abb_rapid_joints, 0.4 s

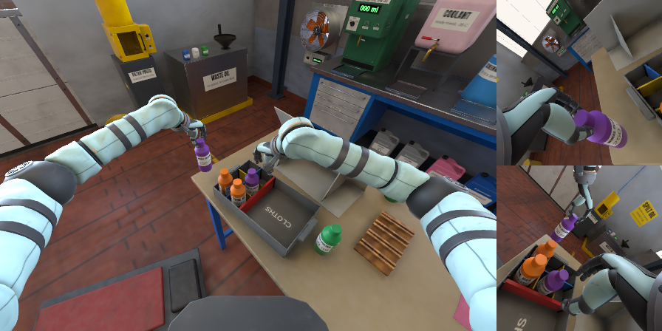R joints 59 39 -52 105 72 -86 65, 496 -47 1070, 2 1 -100, 86 51 2, 46, tips 12 10 104, 18 69 105, 3 69 105. L joints 64 44 -53 72 82 -67 34, 630 180 1057, 0 0 -100, -92 39 0, 21, tips 13 -23 104, 17 -58 105, 4 -55 104. Torso joints 370. Base. Head 0 45. Camera 88 1 1503, 69 0 -72, 0 -100 0
T_ROB_R: MoveAbsJ [59.0,39.0,-52.5,105.4,71.6,-86.2,64.9], vmax, fine, tool0;
T_ROB_R: g_MoveTo 46.1;
T_ROB_R: Set_thumb [12.3,10.1,104.5];
T_ROB_R: Set_index [17.6,68.7,105.4];
T_ROB_R: Set_middle [3.2,68.9,105.2];
T_ROB_L: MoveAbsJ [64.5,43.6,-53.4,71.6,81.9,-66.7,34.0], vmax, fine, tool0;
T_ROB_L: g_MoveTo 21.3;
T_ROB_L: Set_thumb [12.8,-22.5,104.2];
T_ROB_L: Set_index [16.9,-57.6,105.4];
T_ROB_L: Set_middle [3.5,-55.2,104.3];
Set_torso [370.5];
Set_base [0.0,0.0,0.0];
Set_head [0.1,45.0];

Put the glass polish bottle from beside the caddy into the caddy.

T_ROB_R: MoveAbsJ [54.1,47.9,-50.2,115.3,74.9,-84.0,61.0], vmax, fine, tool0;
T_ROB_R: g_MoveTo 46.0;
T_ROB_R: Set_thumb [12.7,10.1,104.5];
T_ROB_R: Set_index [17.6,68.9,105.4];
T_ROB_R: Set_middle [3.1,69.5,105.3];
T_ROB_L: MoveAbsJ [67.7,42.1,-53.4,71.1,82.9,-69.3,35.8], vmax, fine, tool0;
T_ROB_L: g_MoveTo 6.4;
T_ROB_L: Set_thumb [15.8,-46.0,95.7];
T_ROB_L: Set_index [17.0,-39.2,98.9];
T_ROB_L: Set_middle [3.5,-49.8,102.3];
Set_base [0.1,0.0,0.0];
